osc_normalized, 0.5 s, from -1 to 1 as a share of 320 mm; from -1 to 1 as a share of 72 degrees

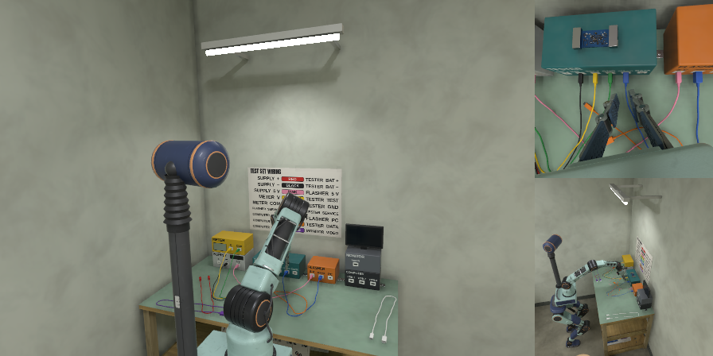R 702 134 836, 37 9 -93, 26 -97 0, 24. Base. Camera -752 -380 1510, 92 37 -15, 37 -93 -3

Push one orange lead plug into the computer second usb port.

[-0.140, -0.003, 0.033, -0.001, 0.000, 0.541, 0.65, 0.000, 0.000, 0.000]
